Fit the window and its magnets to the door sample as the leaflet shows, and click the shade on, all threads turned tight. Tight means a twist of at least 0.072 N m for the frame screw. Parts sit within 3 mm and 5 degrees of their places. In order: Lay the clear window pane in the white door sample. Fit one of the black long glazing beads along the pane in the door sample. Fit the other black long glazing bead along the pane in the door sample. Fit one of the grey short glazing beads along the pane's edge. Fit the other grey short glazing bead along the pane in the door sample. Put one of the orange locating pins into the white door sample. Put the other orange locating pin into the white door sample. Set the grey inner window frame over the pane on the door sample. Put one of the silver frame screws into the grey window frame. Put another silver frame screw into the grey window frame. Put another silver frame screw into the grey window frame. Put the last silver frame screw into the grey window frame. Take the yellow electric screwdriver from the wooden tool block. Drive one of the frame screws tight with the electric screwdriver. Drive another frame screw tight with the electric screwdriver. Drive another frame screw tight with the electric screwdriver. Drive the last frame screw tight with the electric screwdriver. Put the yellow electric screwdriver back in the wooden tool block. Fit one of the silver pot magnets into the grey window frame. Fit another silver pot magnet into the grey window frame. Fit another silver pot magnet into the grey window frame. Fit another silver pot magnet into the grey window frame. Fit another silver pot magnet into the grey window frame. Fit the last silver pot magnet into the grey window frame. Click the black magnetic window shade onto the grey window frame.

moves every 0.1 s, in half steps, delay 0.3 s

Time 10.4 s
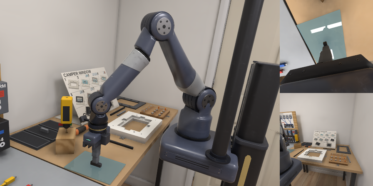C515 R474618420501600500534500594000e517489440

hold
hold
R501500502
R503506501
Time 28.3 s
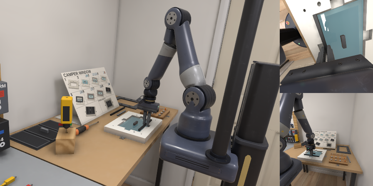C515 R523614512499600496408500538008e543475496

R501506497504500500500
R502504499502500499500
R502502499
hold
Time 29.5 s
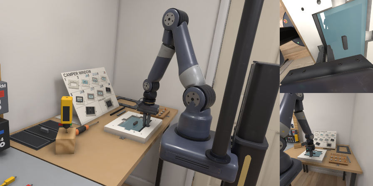C515 R523616511500600499408500538008e540476496

hold
R501498502
R501492502
R500480500
R498474501
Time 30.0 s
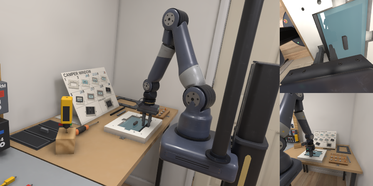C515 R524616511500600499408500538020e540476496

R496472506
R484478526
R468486547
R452492566
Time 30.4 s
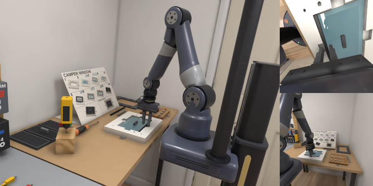C515 R523613511500600499408500538020e543474493

R444496577
R442498582500502500500
R440500583
R439500584
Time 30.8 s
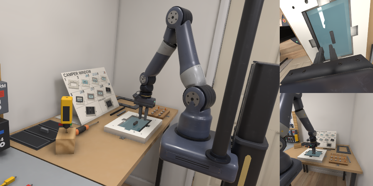C515 R517609521500600499408500538020e543475495

R440498583
R441498585
R440500583
R440500581
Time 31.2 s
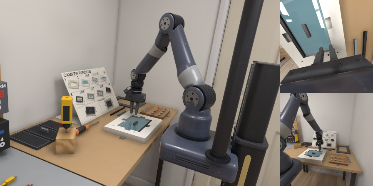C515 R503609539500600499408501539020e537481504

R441500580
R446506576
R451514569
R468518547500502500500
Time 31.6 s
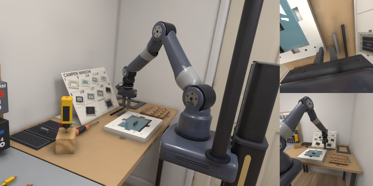C515 R490609558500600499408501539020e530491513

R484518526
R495512509
hold
hold
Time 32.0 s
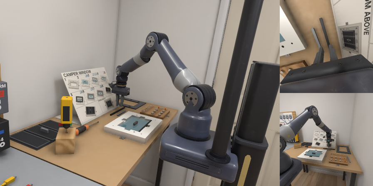C515 R480612572501600498408501539020e524503522

R501498497
hold
hold
R501498497
R500498496
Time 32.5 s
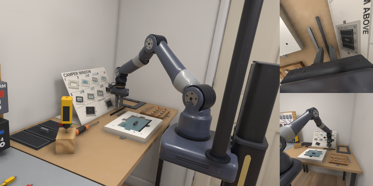C515 R479614573500600499408501540020e523505523

hold
R502498499
hold
R502500499
R502508499502500499500
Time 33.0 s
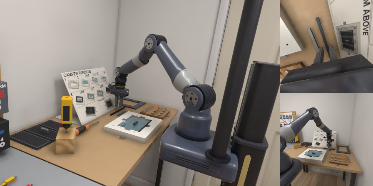C515 R479614573500600499408501540020e523505522

R503516501
R503524501
R503528501
R502526499
R502516499
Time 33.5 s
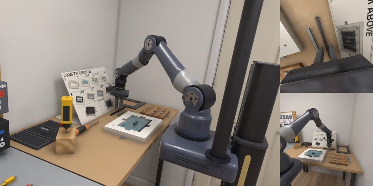C515 R479617573501600499408501540020e523506523

R502508499
hold
hold
R502496499501500502480
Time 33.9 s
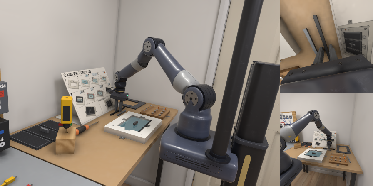C515 R479622573501600499408501540020e521509524

hold
hold
hold
hold
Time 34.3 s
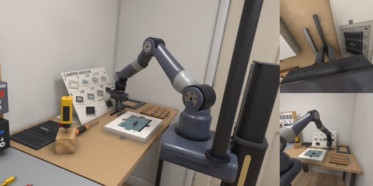C515 R479622573500600500408500540009e522509524

hold
R499486498
R501472497
R503454496
R505444493500498500500
R512450470
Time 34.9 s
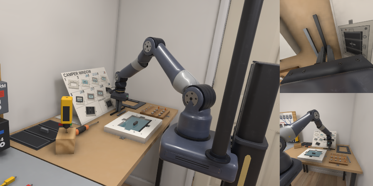C515 R479621573500600500408500540008e522508524

R520464441
R526478418498500501500
R532488406
R535494400
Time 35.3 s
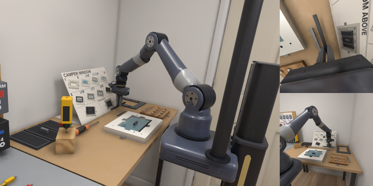C515 R480610569500600500408500539008e526498517

R535498400497500499500
R535500400496498500500
R534500401
R531506409498500501500
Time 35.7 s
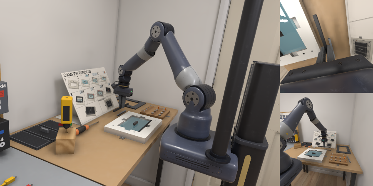C515 R486608551500600499408500539008e529489509

R528512421
R519514448498500501500
R509516473
R505510491
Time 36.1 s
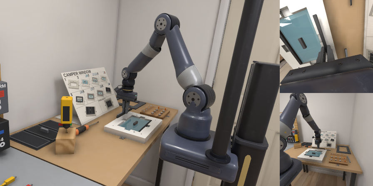C515 R493608530499600498408500538008e532481499

hold
hold
hold
hold
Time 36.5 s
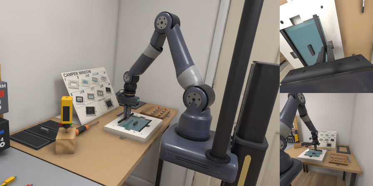C515 R496611522499600497408500538008e532481497

R500500500
R501500502
R501500502
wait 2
R502502499
R502506499
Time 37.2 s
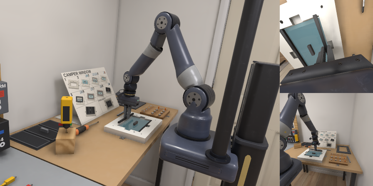C515 R496612522499600497408500538008e532481497

R502508499498500501500
R500508500
R501508502
R504506503
R504506503
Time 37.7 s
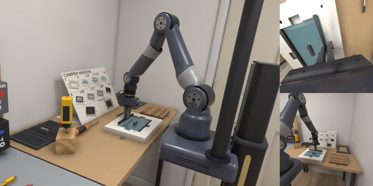C515 R496613522499600497408500538008e531481498

R501506502502500499500
R498506501504500498500
R499506498504500498500
R499506498504500498500
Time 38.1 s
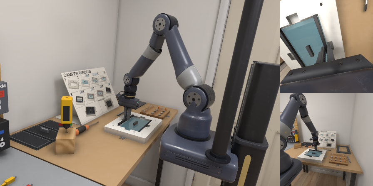C515 R496615523499600496408500538008e530482499

R500506500
R502504499
hold
R502500499500500500500
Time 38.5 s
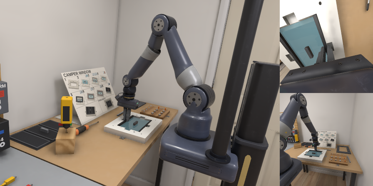C515 R495616523500600499408501538008e528483499

hold
hold
R502500499500500500512
hold
hold
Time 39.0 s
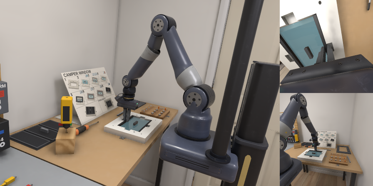C515 R495617523501600500408501538008e528484499

R500500500
R500494500
R500480500
R502470504
R500470509
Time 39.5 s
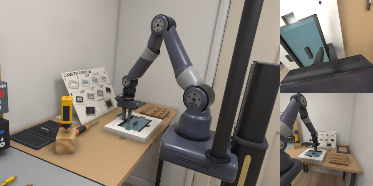C515 R495617523501600500408501538020e528484499

R494476525
R489484550
R483492575
R478496591
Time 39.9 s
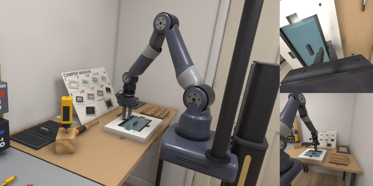C515 R495612524501600500408501538020e531481497

R476498601500502500500
R476500601
R478504596
R481512583
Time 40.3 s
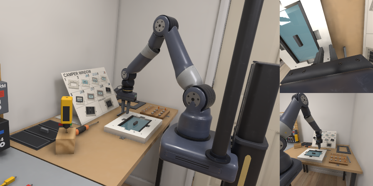C515 R491609539501600499408501538020e531485504

R486520563
R493522535
R497516513
hold
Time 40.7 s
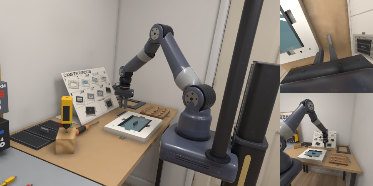C515 R486611559501600499408501539020e528494515

hold
R502498499
hold
R500502500
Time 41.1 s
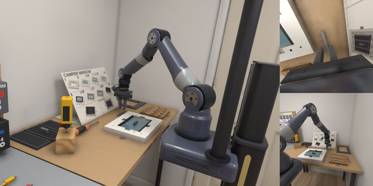C515 R485614564501600499408501539020e526498518

R501510502
R501518502500502500500
R502526499
R502526499
R502522499
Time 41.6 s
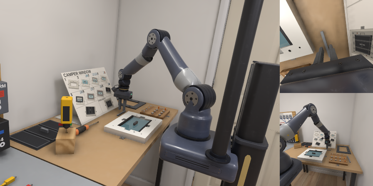C515 R485616565500600499408501539020e526499519

R502514499
hold
hold
R502498499500500500480
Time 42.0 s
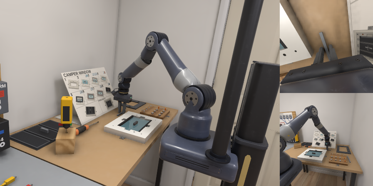C515 R485621565501600499408501540020e524502520

hold
hold
hold
hold
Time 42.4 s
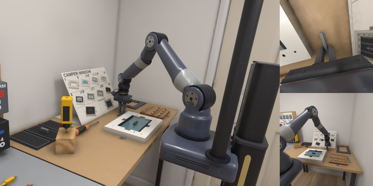C515 R485622565501600499408501540011e524502521

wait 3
R502496499
hold
R501498497
hold
hold
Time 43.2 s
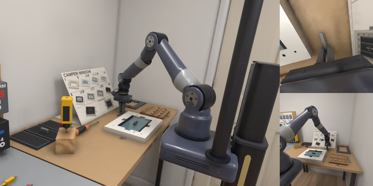C515 R485622565501600499408501540008e524502521

R502488499
R502478499
R502470499500506500500
R502468499500514500500
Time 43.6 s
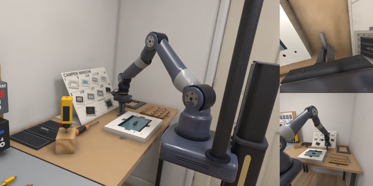C515 R485621564501600499408501540008e524502520

R502462495500522500500
R505460487498526501500
R507464474499532503500
R511476459501536502500
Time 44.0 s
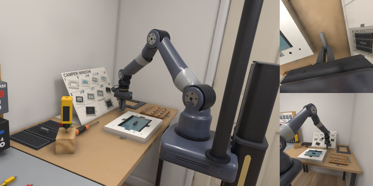C515 R485614564501600499413501549008e526498518

R514484446500536500500
R515490439498534501500
R515494439499534503500
R516496437499536503500
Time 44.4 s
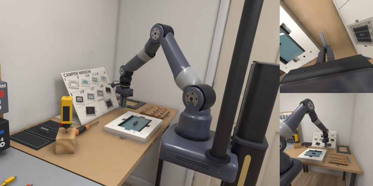C515 R487609557499600499426500567008e529492514

R516498434498536501500
R516500432498536501500
R516500434498536501500
R516498434499536503500
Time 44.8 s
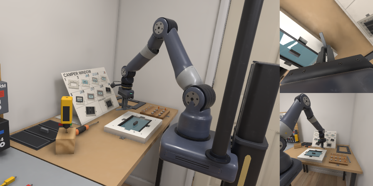C515 R490608544498600499446500584008e531486506

R516498434499536503500
R515498435498534501500
R515500435498534501500
R516500434498536501500
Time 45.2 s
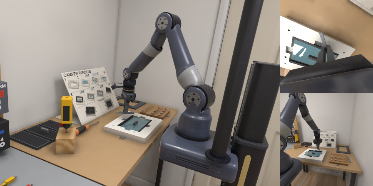C515 R493608529497600500472499596008e533481499

R516500434499536503500
R515500435499536503500
R516502437498536501500
R515504439498536501500
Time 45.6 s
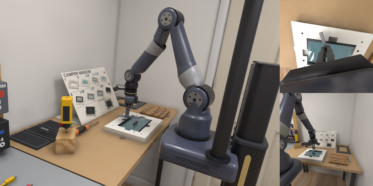C515 R496608515496600500498500600008e535477491

R513508449498532501500
R511510459499528503500
R507512474499520503500
R505512487500512500500
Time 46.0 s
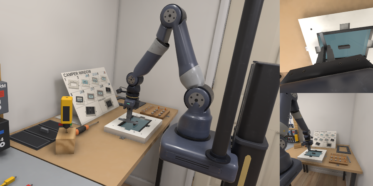C515 R499609501496600501525500597008e536474484

R502508495
R502502499500502500500
hold
hold
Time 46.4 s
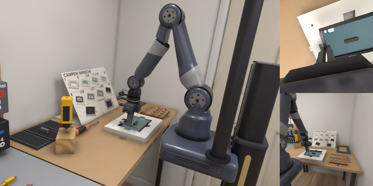C515 R500611496495600502538500592008e534475482

hold
hold
R500500500
R501500502
R501500502
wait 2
R502502499
R502506499
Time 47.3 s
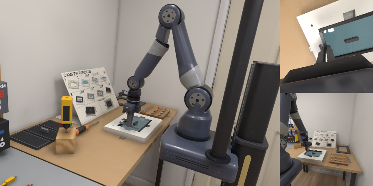C515 R500611496495600502538500592008e534475482

R502508499
R503510501
R503508501
R504506498
R504506498
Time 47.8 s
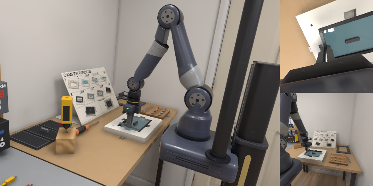C515 R500613496495600502538500592008e533476482

R502508499499500498500
R500508500497500495500
R499506498496500493500
R500506500496500493500
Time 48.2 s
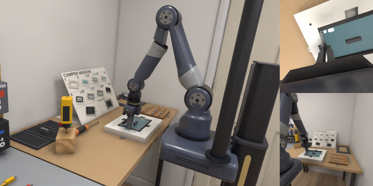C515 R501614496495600502538500592008e531477483

R500506500
hold
R500500500500500500500
hold
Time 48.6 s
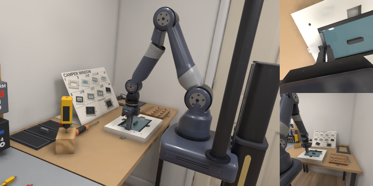C515 R501616496500600500538500592008e528478484

hold
R501500502500500500512
hold
hold
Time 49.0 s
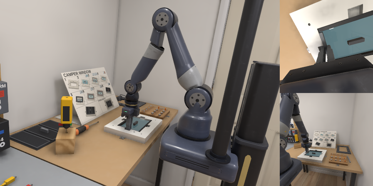C515 R501617495501600500538500592008e528479484

hold
R502492499
R502480499
R502472504
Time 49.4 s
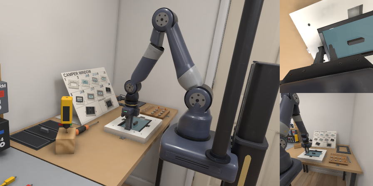C515 R501617496501600500538500592020e528479484

R504470509
R513476527
R524484553500498500500
R531492576
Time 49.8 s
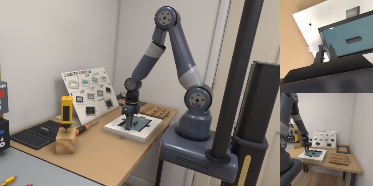C515 R501612496501600500538500592020e532476483

R536496591500498500500
R541498598
R542498600502498499500
R542500600
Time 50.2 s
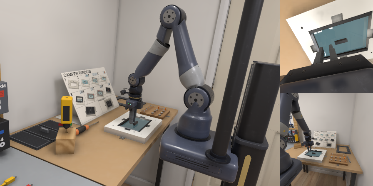C515 R505609506501600499537501593020e537475487

R542500600502498499500
R542500600502496499500
R541500600
R541500600501498497500
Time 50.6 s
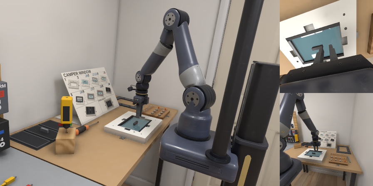C515 R514609527500600499536501593020e542476498

R541500600
R541500598502498499500
R541500598
R541498600500498500500
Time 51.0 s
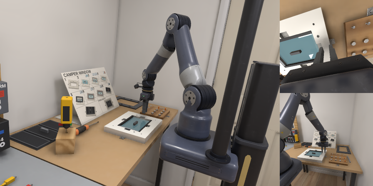C515 R523609549500600499534501594020e547480509

R539500597500496500500
R541500598
R541498598502498499500
R539498597
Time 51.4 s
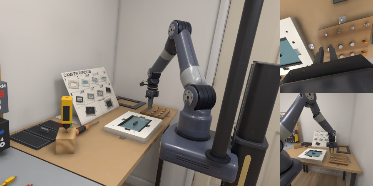C515 R532609571500600499533501594020e551486521

R540500599502498499500
R538506591
R534512583502498499500
R526518561
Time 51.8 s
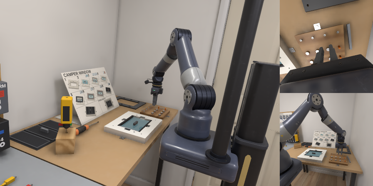C515 R541609593500600499531501595020e556495532

R514522533
R506516513
hold
hold
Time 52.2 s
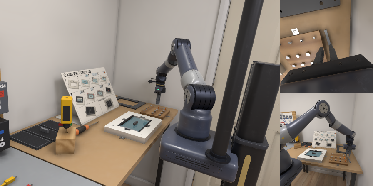C515 R548612611501600499529501596020e560507541

hold
hold
hold
R498498496
hold
